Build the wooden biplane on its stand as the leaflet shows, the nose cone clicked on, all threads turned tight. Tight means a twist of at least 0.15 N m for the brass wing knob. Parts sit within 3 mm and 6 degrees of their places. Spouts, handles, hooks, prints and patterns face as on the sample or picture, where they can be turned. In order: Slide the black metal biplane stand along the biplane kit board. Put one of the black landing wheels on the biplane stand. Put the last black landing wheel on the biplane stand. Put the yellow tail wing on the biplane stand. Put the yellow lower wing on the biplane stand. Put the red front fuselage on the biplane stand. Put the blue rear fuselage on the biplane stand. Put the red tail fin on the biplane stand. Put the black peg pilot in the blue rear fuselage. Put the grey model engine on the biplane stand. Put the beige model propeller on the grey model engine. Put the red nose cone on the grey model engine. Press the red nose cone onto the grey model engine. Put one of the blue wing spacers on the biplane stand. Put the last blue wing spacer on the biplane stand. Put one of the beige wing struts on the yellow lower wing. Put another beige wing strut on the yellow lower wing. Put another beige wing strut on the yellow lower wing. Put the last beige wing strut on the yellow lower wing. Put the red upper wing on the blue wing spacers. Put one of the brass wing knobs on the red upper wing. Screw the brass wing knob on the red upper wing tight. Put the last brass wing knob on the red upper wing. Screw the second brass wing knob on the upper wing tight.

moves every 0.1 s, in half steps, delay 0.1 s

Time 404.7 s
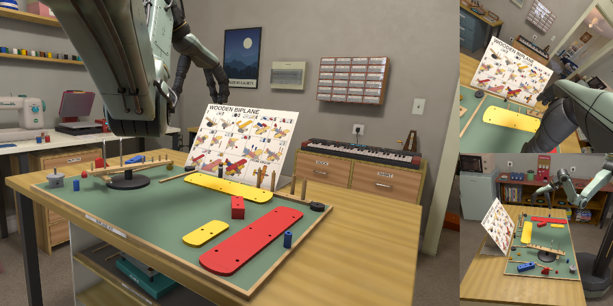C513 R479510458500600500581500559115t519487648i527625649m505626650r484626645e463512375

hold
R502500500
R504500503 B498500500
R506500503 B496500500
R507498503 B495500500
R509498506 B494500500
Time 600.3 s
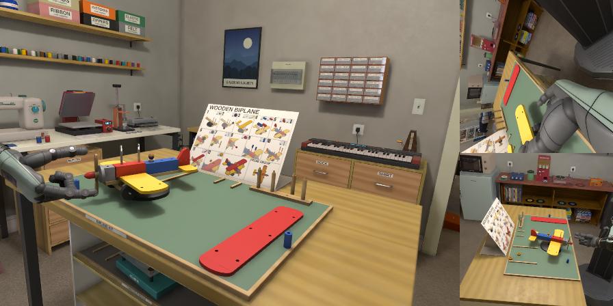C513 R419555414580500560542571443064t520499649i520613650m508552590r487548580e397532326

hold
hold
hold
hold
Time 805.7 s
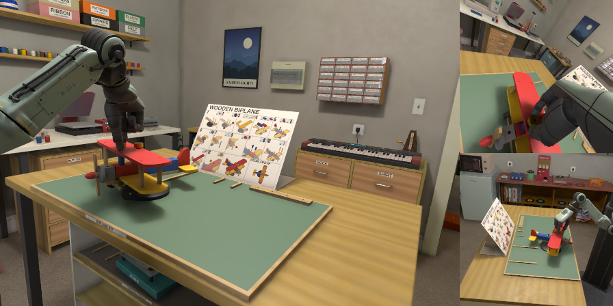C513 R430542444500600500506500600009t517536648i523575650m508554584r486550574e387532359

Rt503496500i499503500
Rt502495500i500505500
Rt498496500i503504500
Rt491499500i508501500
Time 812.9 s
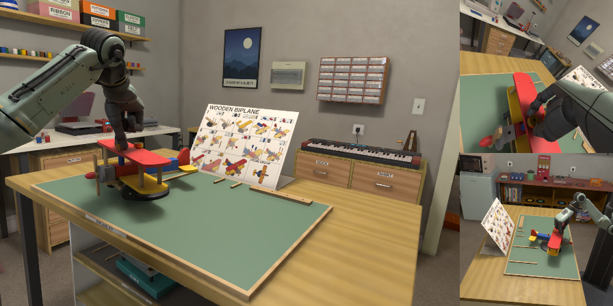C513 R430542444500600500506500600000t506542648i535569650m508554584r486550574e387532359

Rt510502499i493497498
Rt511503499i493497498
Rt512504498i494496498
Rt511506498i495494498
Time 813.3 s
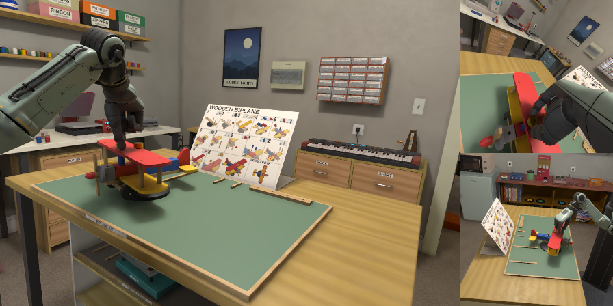C513 R430542444500600500506500600007t511537648i528573650m508554584r486550574e387532359

Rt509507498i496493498
Rt504499500i497501500
Rt502496500i499504500
Rt501495500i501505500
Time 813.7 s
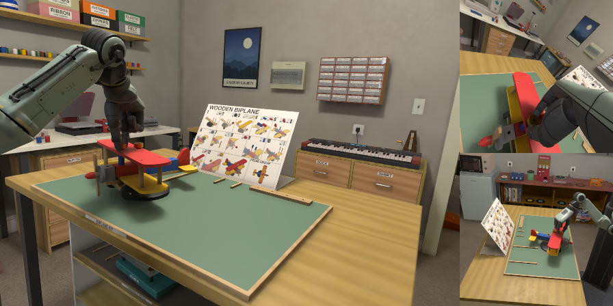C513 R430542444500600501506499600012t520534648i521576650m508554584r486550574e387532359

Rt496497500i505503500
Rt488501500i511499500
Rt484506500i515494500
Rt486509500i513492500
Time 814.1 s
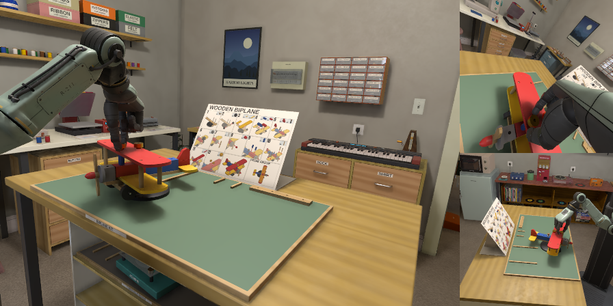C513 R430542444500600500506500600016t512532648i530579651m508554584r486550574e387532359

Rt494509499i505492499
Rt502509500i498492499
Rt507509499i495491498
Rt507505500i495494499
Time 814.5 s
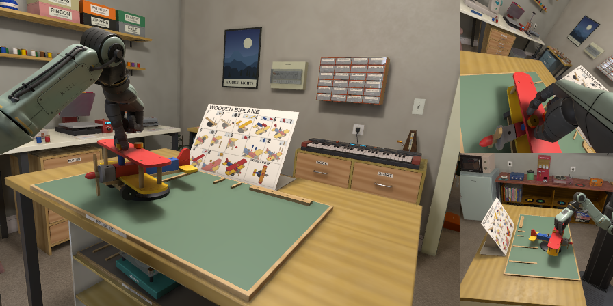C513 R430542444500600500506500600000t504542648i537569650m508554584r486550574e387532359

Rt506503500
Rt507503499i496496498
Rt508503499i495496498
Rt509502499i494497498
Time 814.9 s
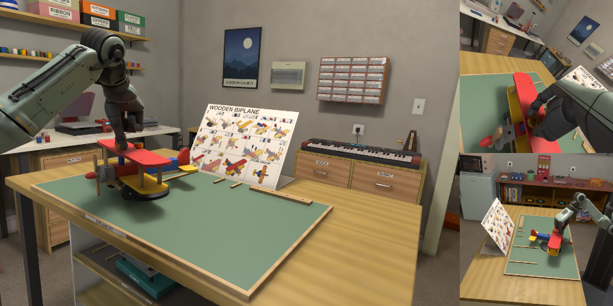C513 R430542444500600500506500600001t507542648i534569650m508554584r486550574e387532359

Rt510503499i493497498
Rt510504498i493496498
Rt510505498i494495498
Rt509506498i496494498
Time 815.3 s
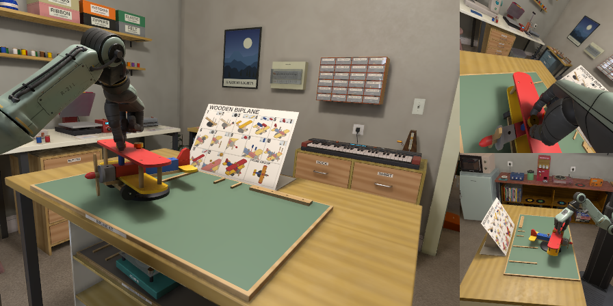C513 R430542444500600500506500600008t515537648i525574650m508554584r486550574e387532359

R498500500t505499500i497501500
Rt502497500i498504500
Rt501495500i499505500
Rt498496500i503504500
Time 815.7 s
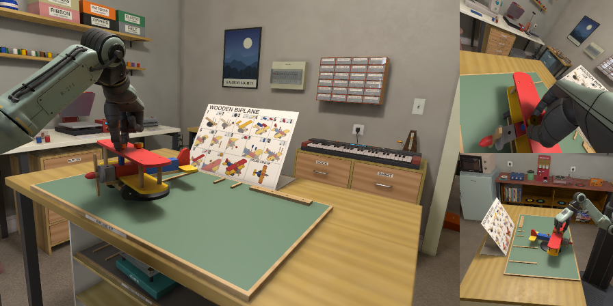C513 R430542444500600500506500600013t520534648i521577650m508554584r486550574e387532359

Rt492499500i509501500
Rt486504500i514496500
Rt485508500i514492500
Rt490509500i508492500
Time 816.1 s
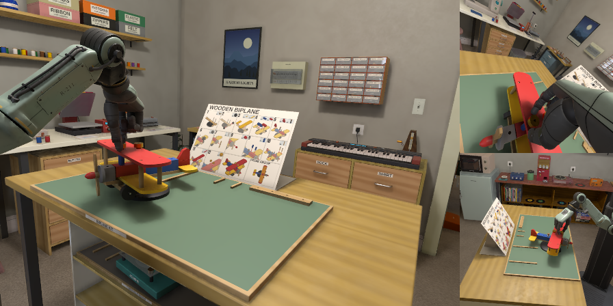C513 R430542444500600500506500600015t512532648i530578650m508554584r486550574e387532359

Rt499509499i501492499
Rt505509499i496492498
Rt507508499i495492498
Rt506504500i496496499
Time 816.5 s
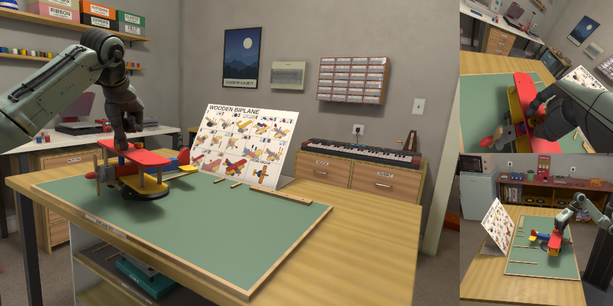C513 R430542444500600500506500600000t505543648i536568650m508554584r486550574e387532359

Rt506503500i496497499
R500500500t508502500i496497499
Rt509502499i494498498
Rt511502499i494498498
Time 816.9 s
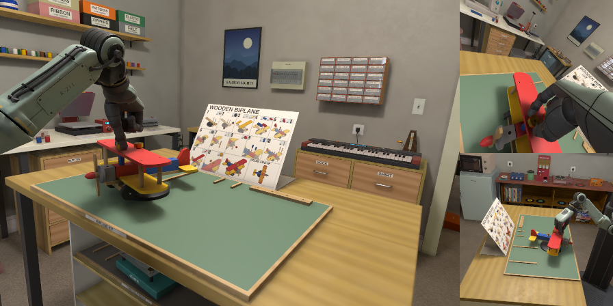C513 R430542444500600500506500600002t507541648i533570650m508554584r486550574e387532359

Rt511503498i493497498
Rt511505498i494495498
Rt510506498i495494498
Ri496494498
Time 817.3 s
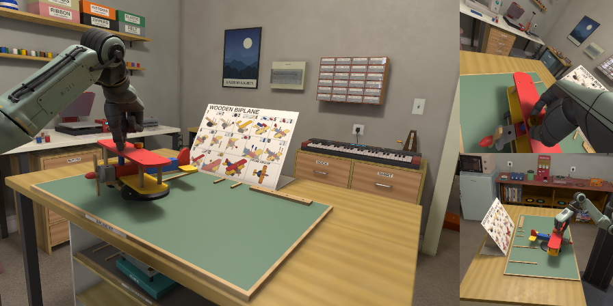C513 R430542444500600500506500600009t516536648i524574650m508554584r486550574e387532359

Rt503498500i497502500
Rt502495500i499505500
Rt500496500i501505500
Rt494498500i506503500
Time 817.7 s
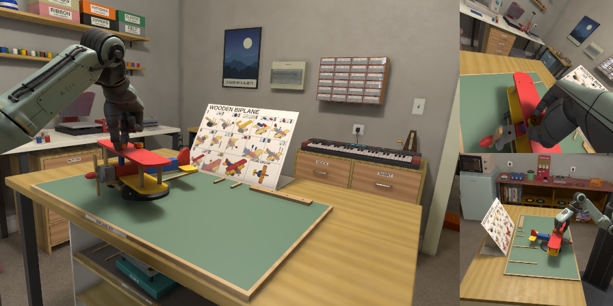C513 R430542444500600500506500600013t520533648i521577650m508554584r486550574e387532359

Rt487503500i512498500
Rt484507500i515493500
Rt488509500i511491500
Rt496508500i504492500
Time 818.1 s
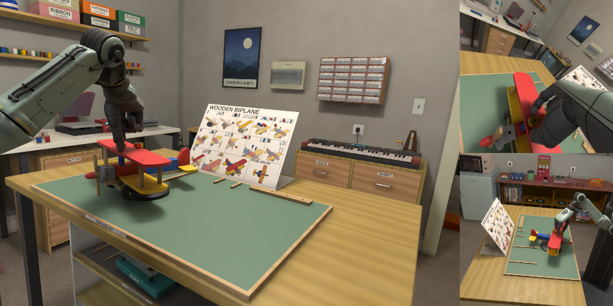C513 R430542444500600500506500600010t505536648i536575650m508554584r486550574e387532359

Rt503508499i497492499
Rt507508499i495492498
Rt507505500
Rt506504500i496496499
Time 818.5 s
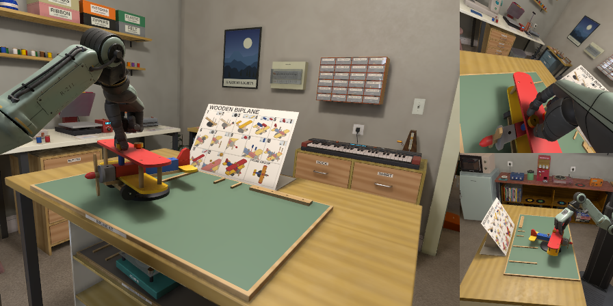C513 R430542444500600500506500600000t505542648i536568650m508554584r486550574e387532359

Rt507503499i495496498
Rt509502499i495497498
Rt510502499i494497498
Rt511503499i493497498
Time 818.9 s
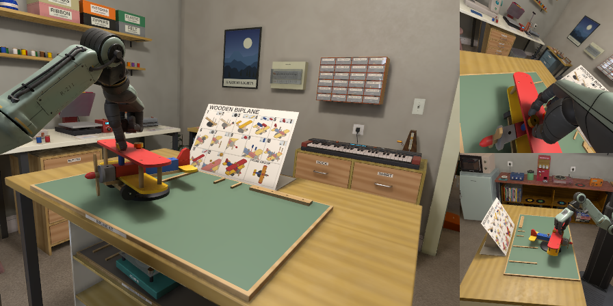C513 R430542444500600500506500600005t509539648i531572650m508554584r486550574e387532359

Rt511504498i493496498
Rt511506498i494495498
Rt509507498i496493498
Rt505499500i497501500
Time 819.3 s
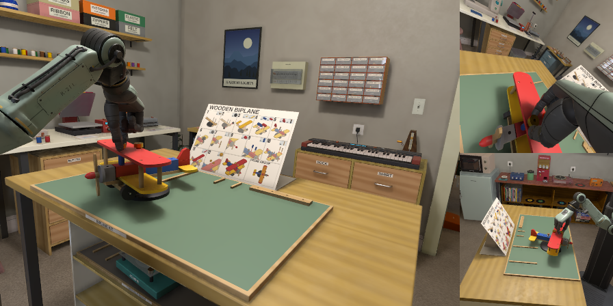C513 R430542444500600500506500600010t517535648i523575650m508554584r486550574e387532359

Rt502497500i499503500
Rt501496500i500504500
Rt497497500i504503500
Rt490500500i510500500
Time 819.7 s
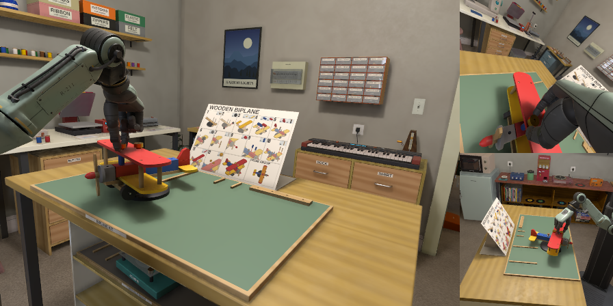C513 R430542444500600500506500600016t520531648i522579650m508554584r486550574e387532359

Rt484505500i514495500
Rt485508500i513492500
Rt493509500i507492500
Rt501509500i500492499
